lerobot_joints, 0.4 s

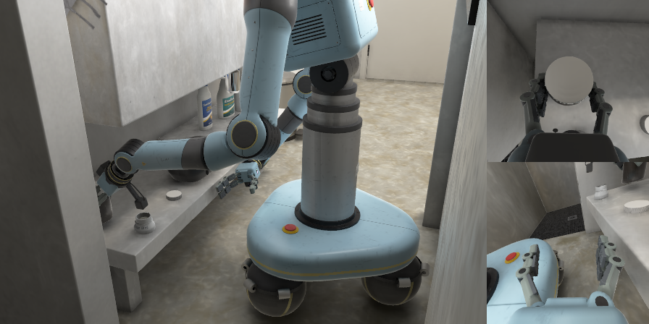R joints 16 -7 37 78 -81 52, 278 65 2, -6 99 -12, 97 3 -23, 94. L joints 8 24 88 35 -37 -10, 540 377 75, 68 -10 -72, -8 -99 6, 69. Torso joints 151. Camera -270 1203 657, 38 -83 -40, -92 -40 -3
{"right_j1.pos": 16.1, "right_j2.pos": -7.4, "right_j3.pos": 37.5, "right_j4.pos": 78.2, "right_j5.pos": -80.8, "right_j6.pos": 51.9, "right_grip.pos": 90, "left_j1.pos": 7.8, "left_j2.pos": 24.3, "left_j3.pos": 87.8, "left_j4.pos": 35.0, "left_j5.pos": -37.0, "left_j6.pos": -10.2, "left_grip.pos": 66, "t1.pos": 150.6}

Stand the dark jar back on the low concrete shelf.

{"right_j1.pos": 16.1, "right_j2.pos": -7.4, "right_j3.pos": 37.4, "right_j4.pos": 78.2, "right_j5.pos": -80.8, "right_j6.pos": 51.8, "right_grip.pos": 90, "left_j1.pos": 11.6, "left_j2.pos": 21.7, "left_j3.pos": 80.8, "left_j4.pos": 26.8, "left_j5.pos": -33.9, "left_j6.pos": -6.3, "left_grip.pos": 52, "t1.pos": 150.7}
